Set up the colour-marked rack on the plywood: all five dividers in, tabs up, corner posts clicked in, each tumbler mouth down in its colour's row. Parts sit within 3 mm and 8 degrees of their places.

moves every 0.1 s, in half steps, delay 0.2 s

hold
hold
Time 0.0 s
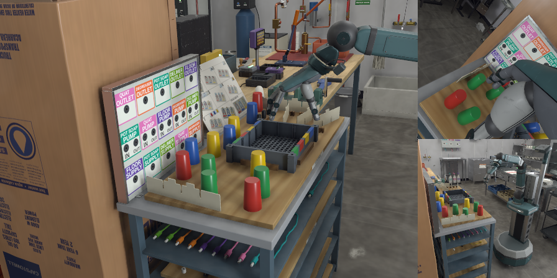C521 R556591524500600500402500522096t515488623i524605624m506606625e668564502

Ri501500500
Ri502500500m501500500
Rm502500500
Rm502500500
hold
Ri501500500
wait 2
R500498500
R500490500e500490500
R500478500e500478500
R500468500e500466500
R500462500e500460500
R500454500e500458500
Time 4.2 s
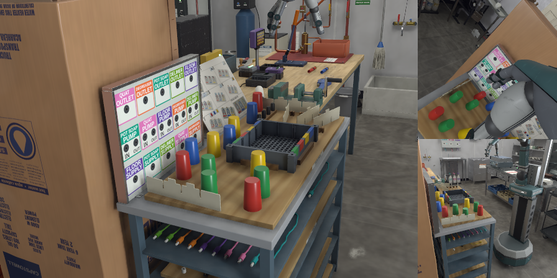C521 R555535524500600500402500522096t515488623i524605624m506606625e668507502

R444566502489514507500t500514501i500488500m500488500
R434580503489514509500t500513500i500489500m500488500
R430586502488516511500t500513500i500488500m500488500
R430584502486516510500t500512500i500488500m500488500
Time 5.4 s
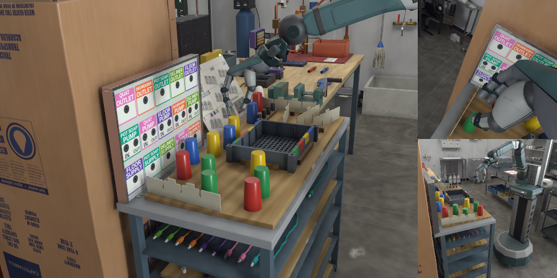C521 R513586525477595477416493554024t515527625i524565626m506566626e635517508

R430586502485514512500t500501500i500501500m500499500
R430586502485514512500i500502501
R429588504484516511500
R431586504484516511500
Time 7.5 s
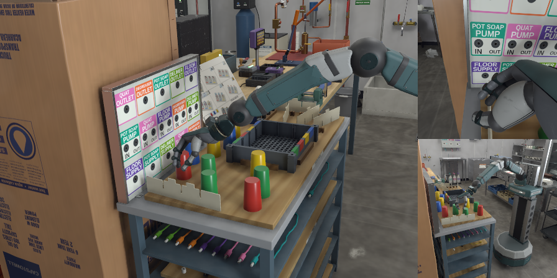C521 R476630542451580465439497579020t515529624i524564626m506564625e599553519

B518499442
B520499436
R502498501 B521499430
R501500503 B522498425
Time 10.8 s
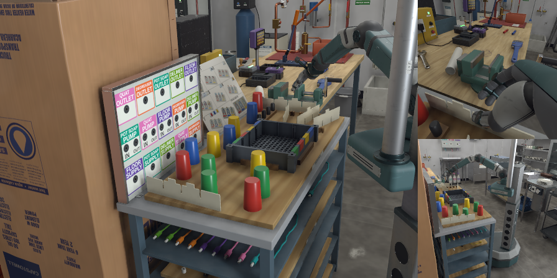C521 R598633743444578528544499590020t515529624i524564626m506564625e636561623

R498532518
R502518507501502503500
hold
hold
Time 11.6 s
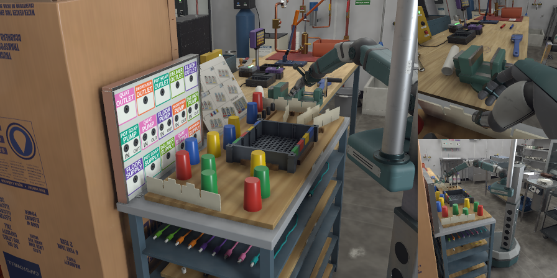C521 R597641749441575531547500588020t515529624i524564626m506564625e635571626

R500536500
R500538500
R500536500
R500532500
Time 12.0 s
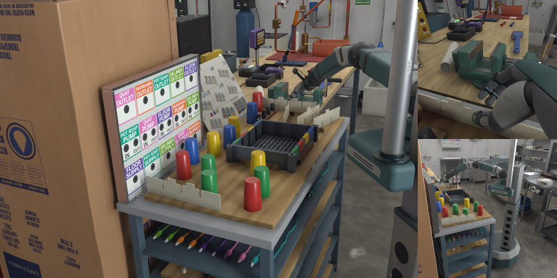C521 R597648749441575531547500588020t515529624i524564626m506564625e635576627

R500518500
hold
hold
Rt500505500i500495500m500495500
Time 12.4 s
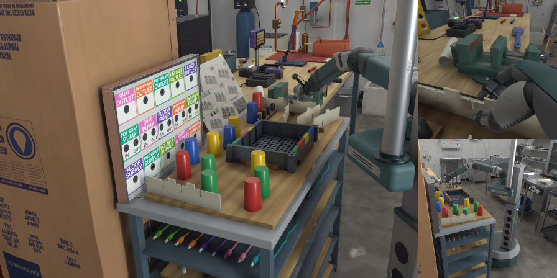C521 R597652749441575531547500588020t515529624i524564626m506564625e635579628

hold
R500500500t500505500i500494500m500495500
Rt500505500i500494500m500495500
Rt500504500i500494500m500495500
Rt500505500i500494500m500495500
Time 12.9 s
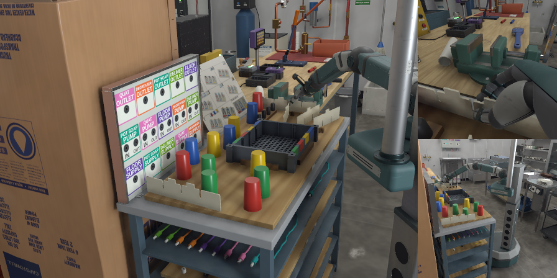C521 R597652749441575531547500588007t515535624i524558626m506558625e635579628

Rt500505500i500495500m500495500
Rt500502500m500498500
Rt500505498i499496498m500498498
Rt501510496i498495497m500496497
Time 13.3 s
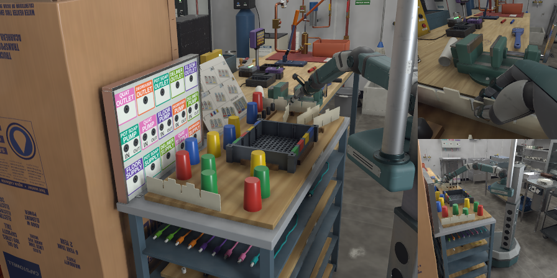C521 R597652749441575531547500588000t515538625i524553627m506553626e635579628

Rt501514495i498494497m500495497
hold
R500492500i498493497m499494497
R500478500
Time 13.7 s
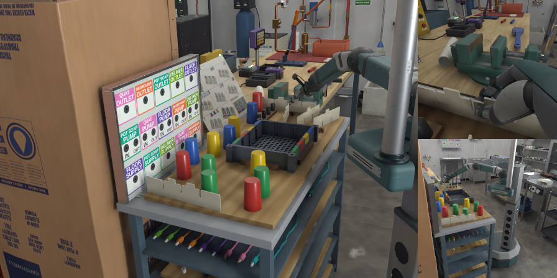C521 R597652749441575531547501588000t515539624i524552626m507553625e635579628

R500458500
R500438500
R500420500
R501402498
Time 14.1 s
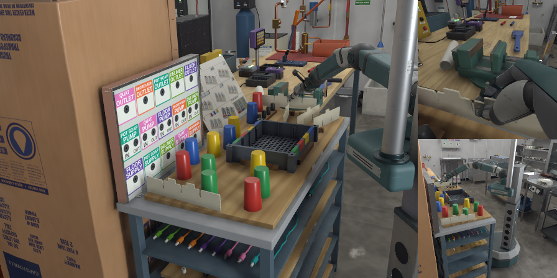C521 R597644749441575531547500588000t515539624i523552625m506553625e635573627

R490404480500498500500
R474426445500494500500
R460454419500492500500
R453478406500490500500
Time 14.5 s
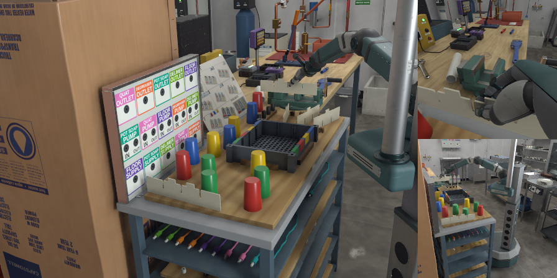C521 R595625744441574530546500589000t515539624i523552625m506553625e635557621

R451494401498488499500
R450500399498488499500
R448500396498486499500
R448500396498486499500
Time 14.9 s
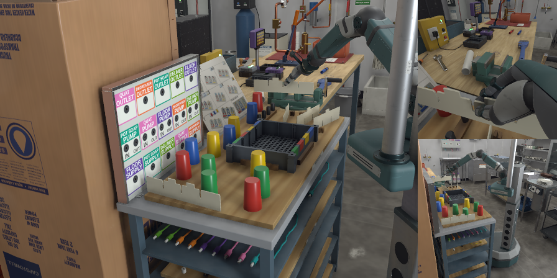C521 R585622724439575526539500592000t515539624i523552625m506553625e633541610

R448500398500486500500
R448502398500486500500
R448502398498484499500
R448500398498484499500
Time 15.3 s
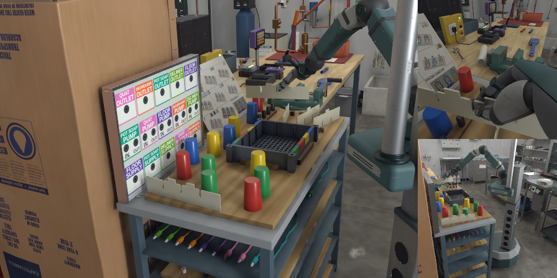C521 R576622704437575521531500595000t515539624i523552625m506553625e631533602

R448500398498484499500
R447500400498482499500
R446500397500482500500
R446500397500482500500
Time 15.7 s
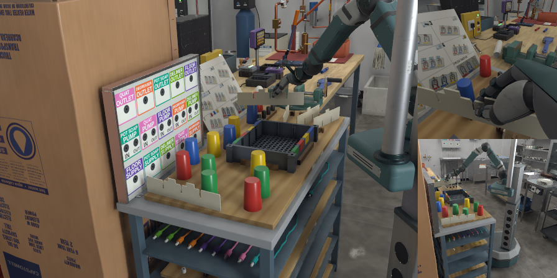C521 R564622680435575512518500598000t515539624i523552625m506553625e628524590

R448500398498480499500
R448500398498480499500
R448500398500480500500
R448500398500480500500
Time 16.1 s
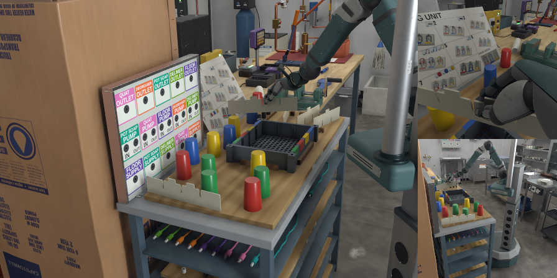C521 R553622658435576503504500600000t515539624i523552625m506553625e626520581

R448498398498478499500
R448500396498478499500
R448498396500478500500t502513495i499494498m500495498
R447498395500478500500
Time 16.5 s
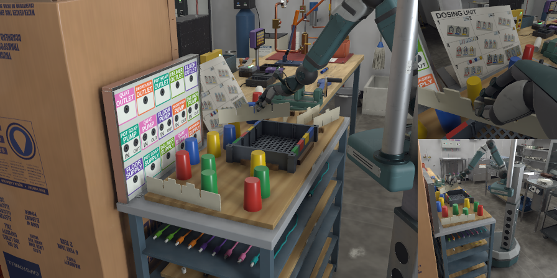C521 R543622636435576493489500599000t515539624i523552625m506553625e624517574

R448500398500478500500
R448500396500476500500
R448500396498476499500
R448498396498478499500
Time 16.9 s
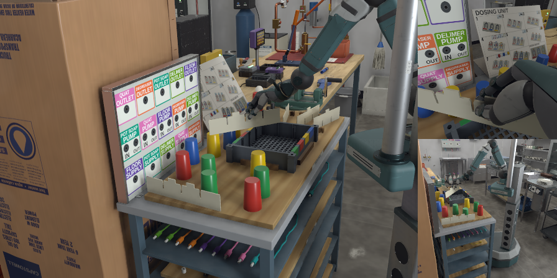C521 R532622615437576482472500596000t515540624i524553626m507553625e622516567

R448498396500476500500
R448500396500476500500
R448500396500478500500
R448498396499478502500
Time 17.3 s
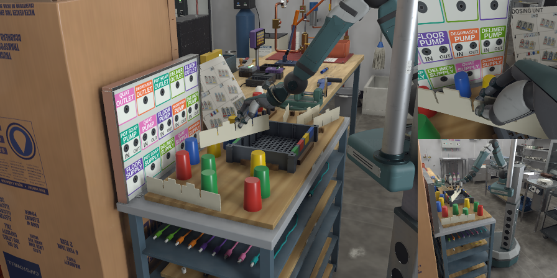C521 R521622593442576472456500590000t515540624i524553626m507553625e618516561

R449498394499478502500
R451498395500478500500
R450498397500478500500
R450500397500478500500
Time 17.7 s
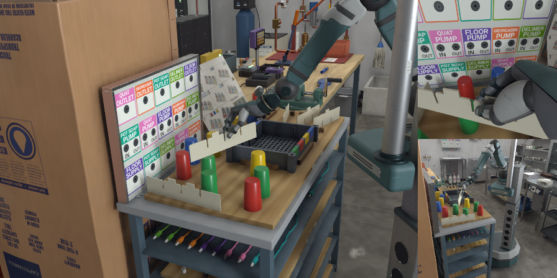C521 R511622571447576462442500581000t515540624i524553626m507553625e613518556

R451500395500478500500
R451498395500480500500
R450498397498480499500
R450498397500482500500
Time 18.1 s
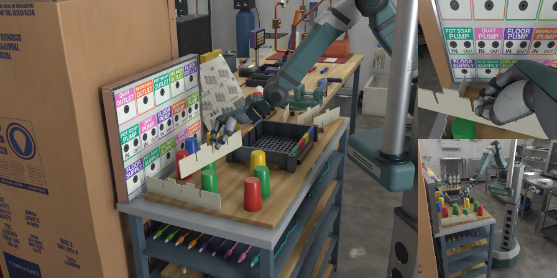C521 R500622549454577455429500571000t515540624i524553626m507553625e607521550

R457500408500484500500
R466498425499488502500
R479498451499492502500
R491498478t502512496m499493497
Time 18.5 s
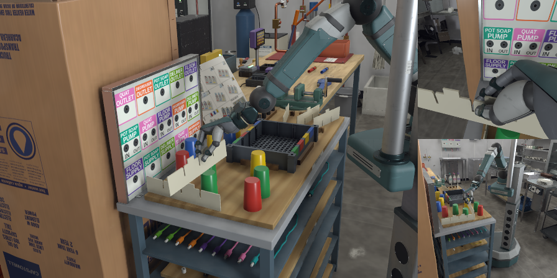C521 R492622532460577450422500563000t515540624i524553626m507553625e603524545

R498498493
hold
hold
R500500500500500500500 B500500498
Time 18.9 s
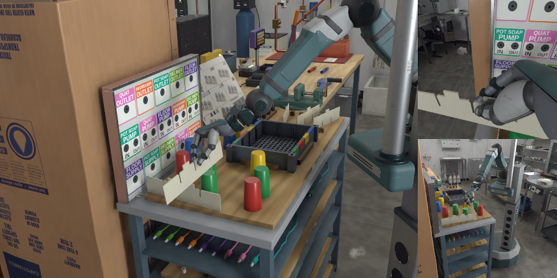C521 R489622527461576449420500560000t515540624i524553626m506553625e601526543

B500500493
B500500485
B500500477
R501498503 B500500470
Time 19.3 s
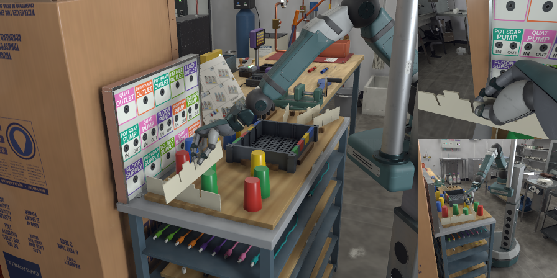C521 R489622530460576449422500562000t515540624i524553626m506553625e601526544

B500500463
B500500456
B500500449
R501500503 B500500443
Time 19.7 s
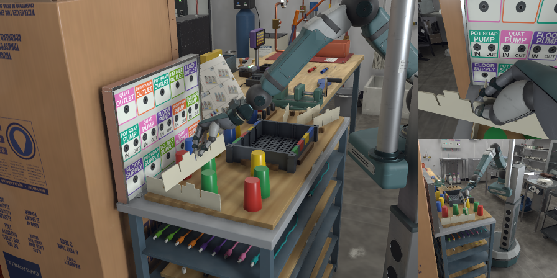C521 R490622549455576454429500570000t515540624i524553626m506553625e603526550

B500500438
B500500432
B500500428
B500500425
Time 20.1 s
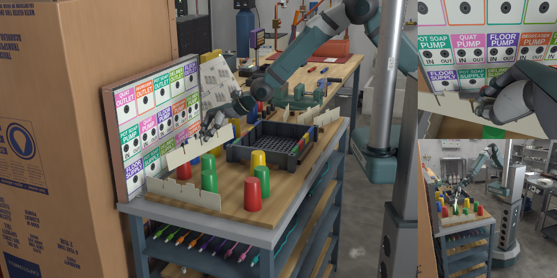C521 R497622579447576463443500582000t515540624i524553626m506553625e607526560

B500500421
B500500418
B500500417
B500500417
